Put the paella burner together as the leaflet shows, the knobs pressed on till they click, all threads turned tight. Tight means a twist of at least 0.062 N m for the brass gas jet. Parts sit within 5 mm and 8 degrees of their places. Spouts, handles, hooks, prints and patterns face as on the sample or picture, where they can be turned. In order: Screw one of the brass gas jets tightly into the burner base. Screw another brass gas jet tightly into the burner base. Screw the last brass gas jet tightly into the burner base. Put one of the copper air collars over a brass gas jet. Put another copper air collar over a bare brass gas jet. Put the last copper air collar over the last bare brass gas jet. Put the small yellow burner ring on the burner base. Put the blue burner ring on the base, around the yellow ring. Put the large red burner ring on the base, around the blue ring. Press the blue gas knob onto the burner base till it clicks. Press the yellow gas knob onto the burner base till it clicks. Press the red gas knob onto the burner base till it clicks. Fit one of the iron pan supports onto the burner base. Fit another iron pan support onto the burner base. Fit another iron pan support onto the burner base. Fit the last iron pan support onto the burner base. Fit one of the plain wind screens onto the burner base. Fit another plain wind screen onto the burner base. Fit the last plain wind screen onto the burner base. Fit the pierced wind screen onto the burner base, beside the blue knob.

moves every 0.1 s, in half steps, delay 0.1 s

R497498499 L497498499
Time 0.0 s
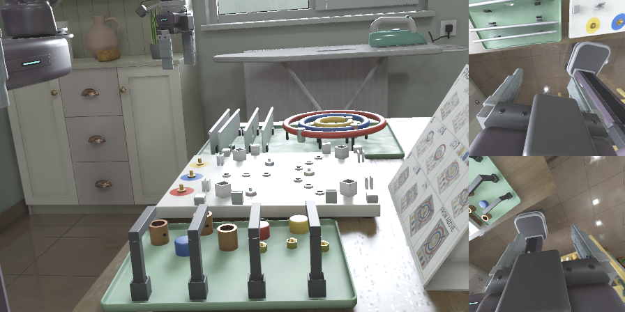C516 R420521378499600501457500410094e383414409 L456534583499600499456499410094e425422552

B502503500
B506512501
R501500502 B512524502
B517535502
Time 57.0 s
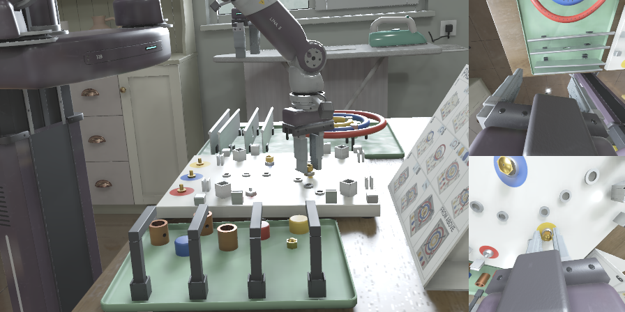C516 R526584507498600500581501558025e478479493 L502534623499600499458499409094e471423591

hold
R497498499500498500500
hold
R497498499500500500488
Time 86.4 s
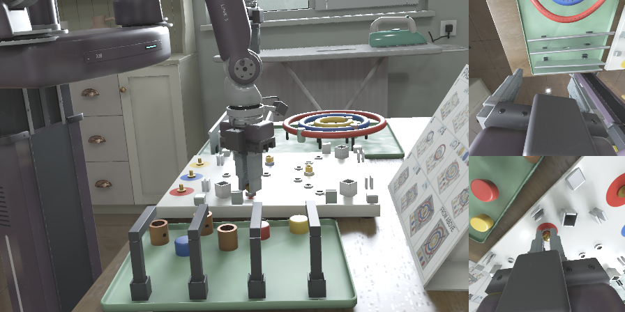C516 R495583482499600500437499578015e473460480 L502534623499600499458499409094e471423591

R498500501500552500500
R497500499502518499500
hold
R497500499500500500500
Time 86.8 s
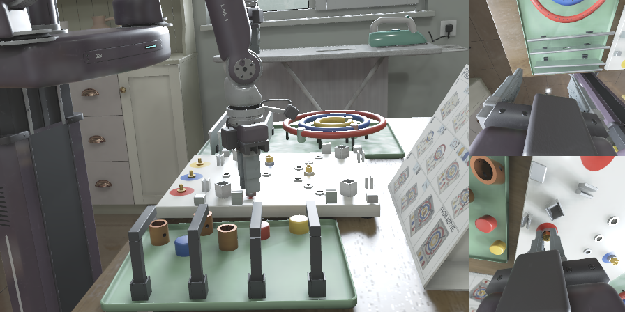C516 R495583483499600500465499594015e473460480 L502534623499600499458499409094e471423591

hold
hold
R498500501500498500509
hold
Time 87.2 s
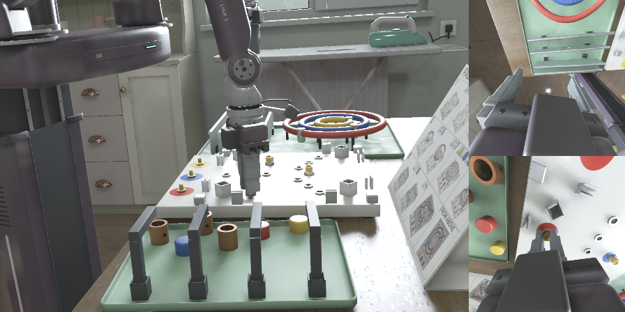C516 R495583483499600500465500594016e473460480 L502534623499600499458499409094e471423591

R498498501500500500500
hold
R499498498500494500500
R499498498500462500500
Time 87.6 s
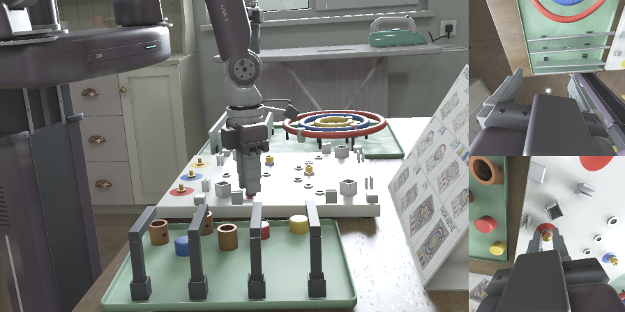C516 R494583483499600500464500593024e473460480 L502534623499600499458499409094e471423591

R497498499502428499500
R497498499502406499500
R497498499500394500500
R499498498500392500500
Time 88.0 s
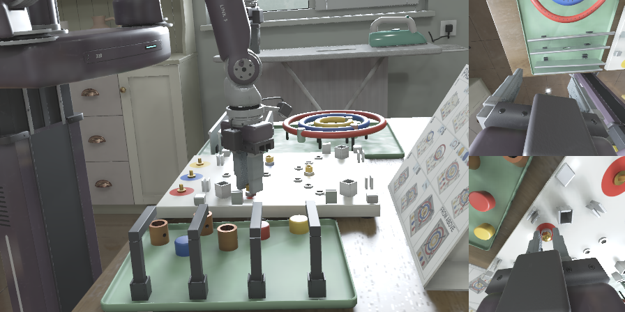C516 R494583483499600500420499559024e473460480 L502534623499600499458499409094e471423591

R499498498500392500500
R497498499500390500500
R497498499502390499500
R497500499502392499500
